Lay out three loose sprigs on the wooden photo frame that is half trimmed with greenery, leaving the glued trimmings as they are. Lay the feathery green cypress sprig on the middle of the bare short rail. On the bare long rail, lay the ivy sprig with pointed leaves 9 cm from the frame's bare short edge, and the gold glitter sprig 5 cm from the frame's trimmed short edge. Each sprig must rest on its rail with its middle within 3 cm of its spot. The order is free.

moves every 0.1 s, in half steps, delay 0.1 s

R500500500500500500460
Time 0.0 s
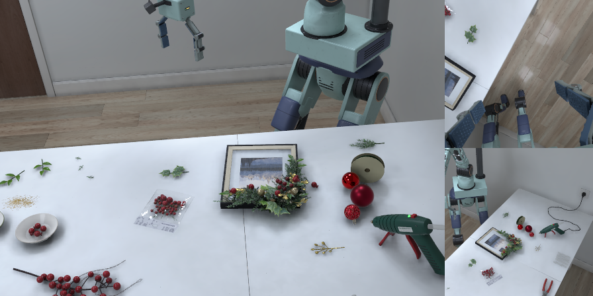C536 R458694631500600500428500569138e531585661

R497512480500508500460
R494530450500522500460
R492546424500536500460
R491552412500548500460
R491554408500556502465
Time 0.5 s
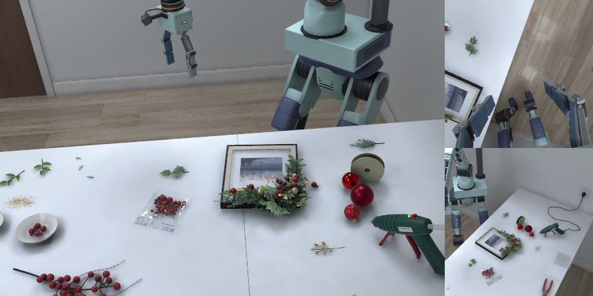C536 R456702617501600500447500585091e524590652

R491556408500562502500
R491556408498566500500
R491554410498570500500
R491554410498570502500
R491554408500568502500
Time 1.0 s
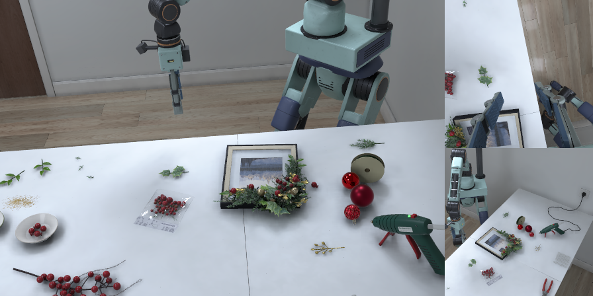C536 R454717592500600500507500600070e518604633

R491554410500564502500
R491554410498558502500
R491548418498548502500
R492544426498540500500
R494530450498526500500
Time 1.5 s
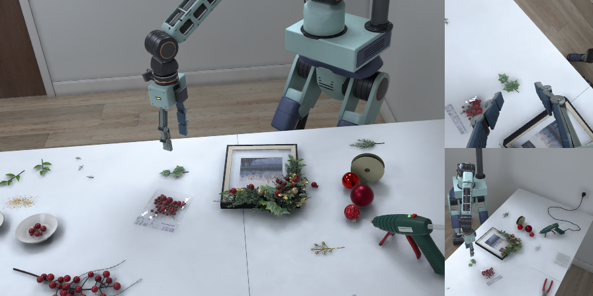C536 R451731569501600501554499584070e515623616

R497512480498512502500
R500500498
hold
hold
R500522498
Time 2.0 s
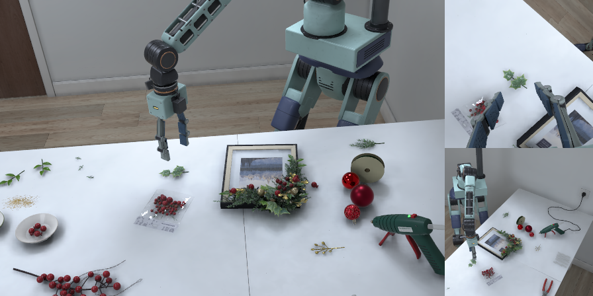C536 R451733567500600500559500581070e515625615

R500556494500498500500
R500576492
R500574494
R500558498
R500538500
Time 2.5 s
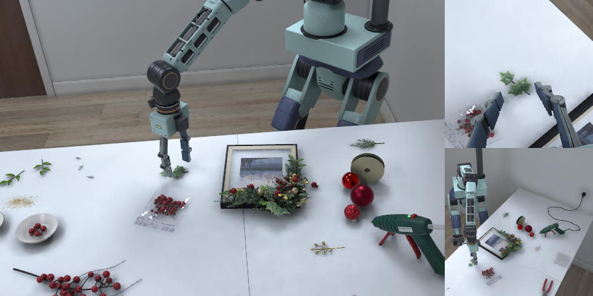C536 R451749565500600500558500581070e512636611

R500520500
hold
hold
R500506500
R500508500
R500510500
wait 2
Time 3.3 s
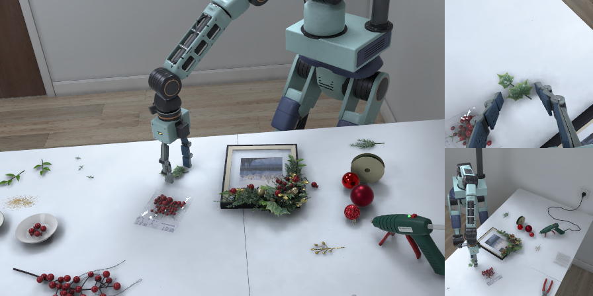C536 R451751566500600500558500581070e511637611

R500506500
R500504500500500500490
R500504500500500500490
R500504500500500500490
R500506500500500500487
hold
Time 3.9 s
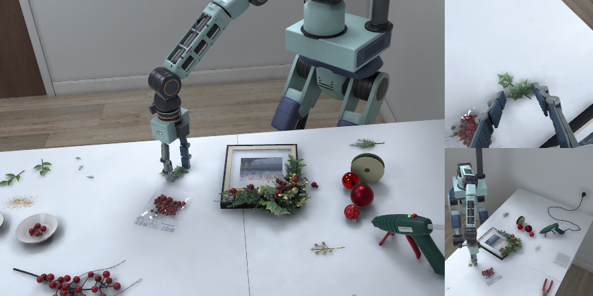C536 R451751565500600500558500581059e511637611

hold
hold
hold
R500504500
R500486500
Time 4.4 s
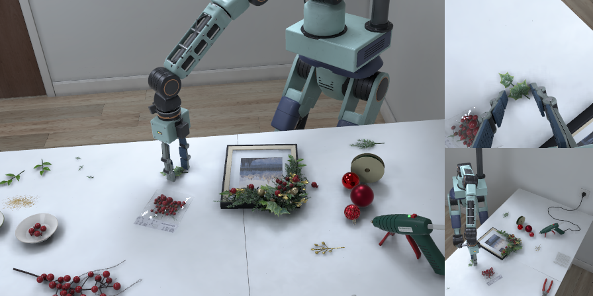C536 R451751565500600500558500581051e511637611

R500464500
R500434500500500500497
R500426502500500500500
R500450500
hold
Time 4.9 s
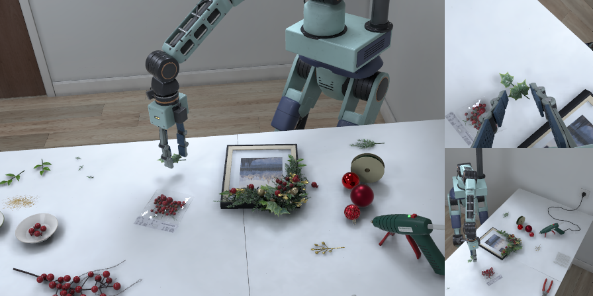C536 R451737566500600500558500581050e514629613

R500500500
hold
hold
hold
R536498503500496500500
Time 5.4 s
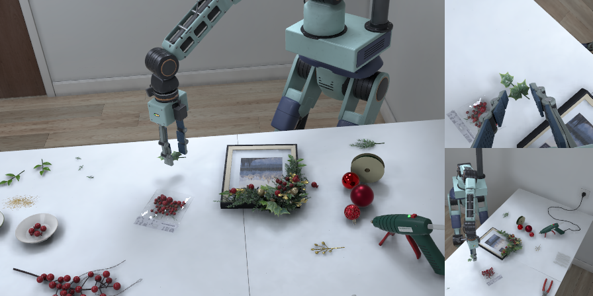C536 R451737566500600500558500581050e514629613

R574496506500494500500
R600494505500490500500
R604498507500486500500
R606502509500482500500
R604504509502482500500
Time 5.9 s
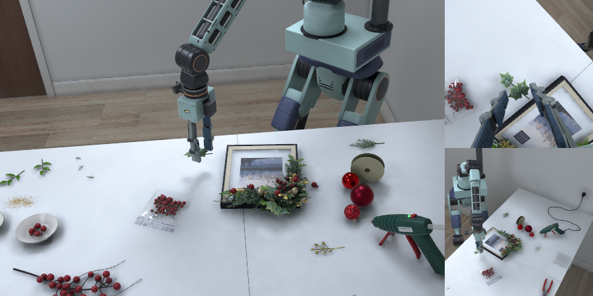C536 R476737568499600499549501587050e528612614

R590522507502488498500
R568540506502492498500
R536542503
R514534500
R500518500
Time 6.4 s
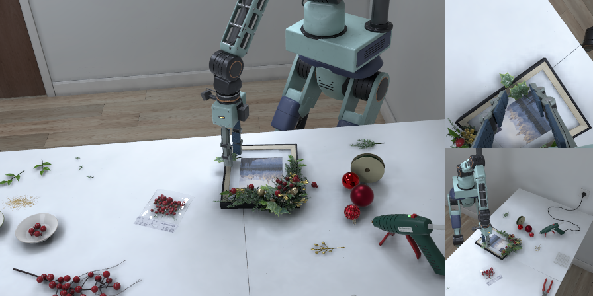C536 R492745569500600500542500591050e533611612

hold
R500500500
hold
R500500500500500500511
hold
hold
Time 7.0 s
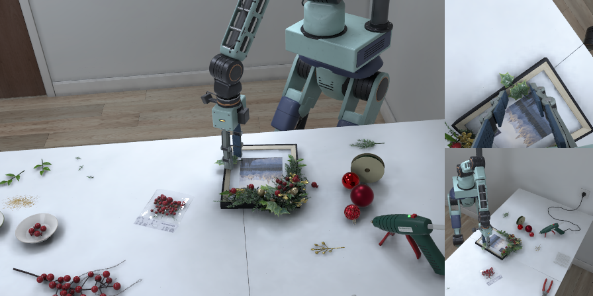C536 R492746569500600500542500591052e533612612

hold
R500496500500500500496
R500476500
R504452500
R518430503500498500500
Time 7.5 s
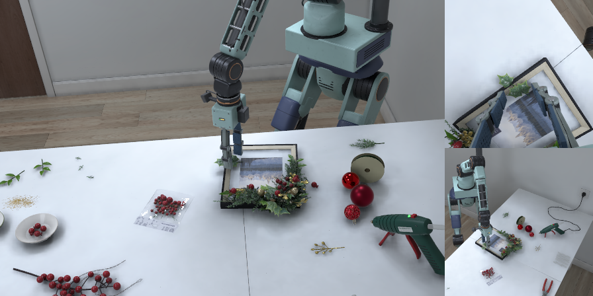C536 R492742569500600500542500591057e534608614

R540422509500496500500
R568444512500494500500
R593470515500492500500
R605492517502488500500
R605498519502486500500
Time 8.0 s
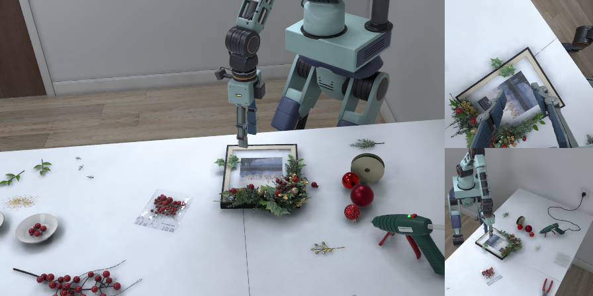C536 R508728572499600499537501593057e548595622

R607500519500486498500
R605500519500484498500
R605500519502482498500
R607502519502482500500
R605500517500484500500
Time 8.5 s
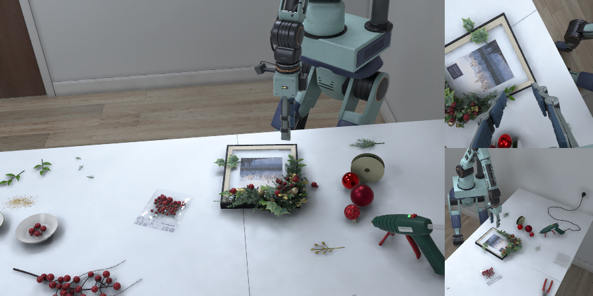C536 R537728577500600500523500597057e561589627

R607500519500484498500
R605500519500484498500
R607500519502484498500
R607500519502484500500
R605500517500486500500
